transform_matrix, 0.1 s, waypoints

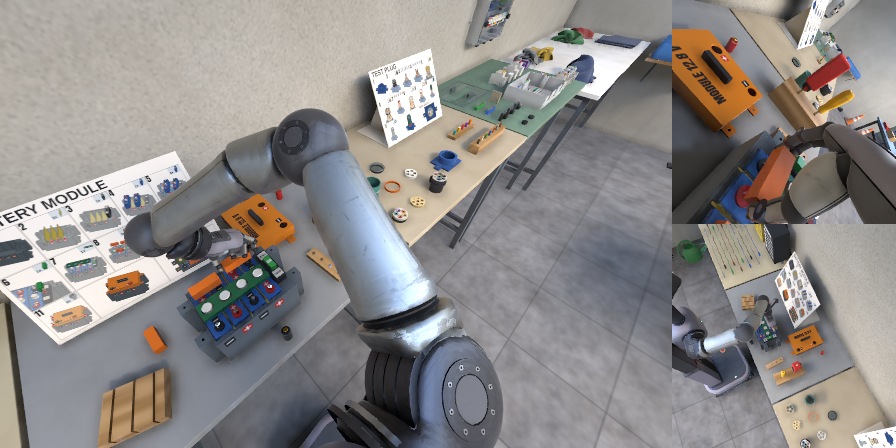R 495 -162 144, 0 1 -100, -9 -100 0, 57, tips 12 4 105, 20 73 106, 6 73 105, -8 36 47. Base. Head -48 49. Camera 104 -60 642, 44 -49 -75, -75 -66 0
matrix: 0.996 -0.093 -0.003 0.495 -0.093 -0.996 0.005 -0.162 -0.004 -0.005 -1.000 0.144; gripper: 0.057; thumb: 0.012 0.004 0.105; index: 0.020 0.073 0.106; middle: 0.006 0.073 0.105; ring: -0.008 0.036 0.047
base: 0.000 0.000 0.000
head: -0.844 0.847

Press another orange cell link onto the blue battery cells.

matrix: 0.995 -0.098 0.004 0.495 -0.098 -0.995 0.004 -0.162 0.004 -0.005 -1.000 0.144; gripper: 0.042; thumb: 0.013 0.024 0.104; index: 0.019 0.061 0.105; middle: 0.005 0.063 0.104; ring: -0.008 0.035 0.048
head: -0.842 0.845
